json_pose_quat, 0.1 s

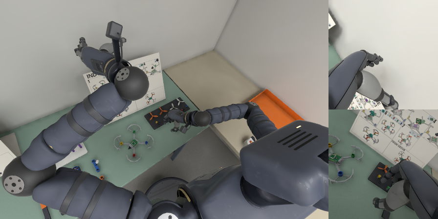R 427 -3 96, 0 20 -98, 93 36 7, 27, tips 15 14 125, 15 68 126, 6 44 74, -9 40 66, -21 39 59. L 560 240 536, 90 -38 -20, -35 -92 18, 96, tips 15 12 123, 21 -106 124, 4 -106 125, -13 -107 122, -28 -104 102. Base. Camera 117 285 845, 45 -34 -83, -39 -91 16
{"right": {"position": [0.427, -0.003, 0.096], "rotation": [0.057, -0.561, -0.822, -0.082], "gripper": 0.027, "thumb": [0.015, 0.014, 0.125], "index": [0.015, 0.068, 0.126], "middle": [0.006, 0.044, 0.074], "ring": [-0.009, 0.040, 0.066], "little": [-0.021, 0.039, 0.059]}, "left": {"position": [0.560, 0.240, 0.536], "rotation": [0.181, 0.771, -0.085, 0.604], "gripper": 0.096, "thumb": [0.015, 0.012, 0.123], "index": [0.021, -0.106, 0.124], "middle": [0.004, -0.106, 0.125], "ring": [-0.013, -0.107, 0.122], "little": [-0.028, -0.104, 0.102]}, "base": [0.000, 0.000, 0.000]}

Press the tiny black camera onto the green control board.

{"right": {"position": [0.426, -0.044, 0.095], "rotation": [0.081, -0.574, -0.809, -0.102], "gripper": 0.016, "thumb": [0.015, 0.024, 0.125], "index": [0.015, 0.065, 0.125], "ring": [-0.010, 0.041, 0.065], "little": [-0.022, 0.039, 0.059]}, "left": {"position": [0.560, 0.241, 0.536], "rotation": [0.181, 0.771, -0.084, 0.605]}}
